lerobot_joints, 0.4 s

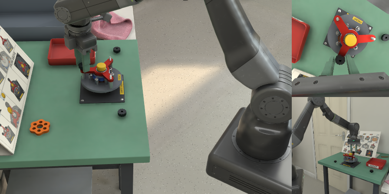R joints -16 43 72 0 65 129, 618 96 939, 0 0 -100, -92 38 0, 31. Torso joints 432. Base. Camera -81 912 1705, 38 -66 -64, -85 -52 3
{"j1.pos": -16.4, "j2.pos": 43.0, "j3.pos": 72.1, "j4.pos": -0.2, "j5.pos": 65.0, "j6.pos": 129.1, "grip.pos": 28, "t1.pos": 432.2, "forward.pos": 0.0, "left.pos": 0.0, "turn_left.pos": 0.0}

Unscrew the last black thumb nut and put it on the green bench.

{"j1.pos": -16.4, "j2.pos": 42.8, "j3.pos": 72.3, "j4.pos": 0.0, "j5.pos": 64.7, "j6.pos": 164.9, "grip.pos": 18, "t1.pos": 432.2, "forward.pos": -0.1, "left.pos": 0.0, "turn_left.pos": 0.0}
